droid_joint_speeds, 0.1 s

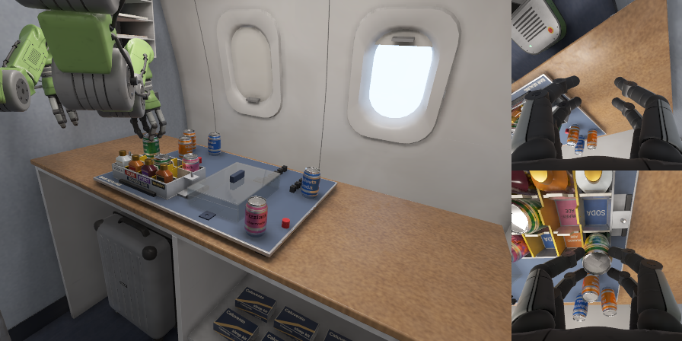R joints -45 28 33 50 125 137 82, 489 185 147, 9 0 -100, -1 100 0, 33, tips 19 -24 146, 18 25 146, -18 24 146, -18 -24 146. L joints 48 -31 86 62 126 153 -48, 363 444 172, 15 -9 -98, 50 86 0, 51, tips 18 33 147, 18 -33 147, -18 -32 147, -18 33 147. Torso joints 757. Base. Camera -151 -629 435, 79 48 -38, 54 -84 5

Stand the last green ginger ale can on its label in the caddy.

[0.00, 0.00, -0.21, 0.06, 0.19, -0.27, 0.19, 0.86, 0.000, 0.000, 0.000, 0.000, 0.000, 0.000, 0.000, 0.000, 0.000, 0.000, 0.000, 0.000, 0.00, 0.00, 0.00, 0.00, 0.00, 0.00, 0.00, 0.60, 0.000, 0.000, 0.000, 0.000, 0.000, 0.000, 0.000, 0.000, 0.000, 0.000, 0.000, 0.000, 0.000, 0.000, 0.000, 0.00]
